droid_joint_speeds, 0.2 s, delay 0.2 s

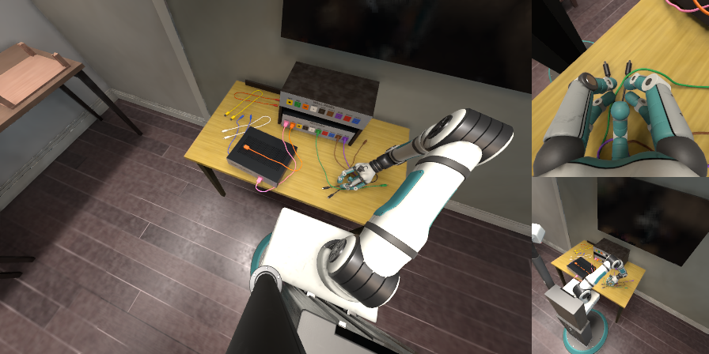R joints 17 59 94 -156 -71 159, 462 -21 815, -47 55 -69, 81 -3 -58, 23, tips 0 -22 147, 21 -7 146, 9 13 146, 12 -17 93, -15 -5 146. Torso joints 714. Base. Camera -1 209 1637, 39 16 -91, 37 -93 0

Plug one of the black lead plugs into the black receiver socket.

[0.00, 0.00, 0.00, 0.00, 0.00, 0.00, 0.85, 0.000, 0.000, 0.000, 0.000, 0.000, 0.000, 0.000, 0.000, 0.000, 0.000, 0.000, 0.000, 0.000, 0.000, 0.000, 0.000, 0.000, 0.000, 0.00]
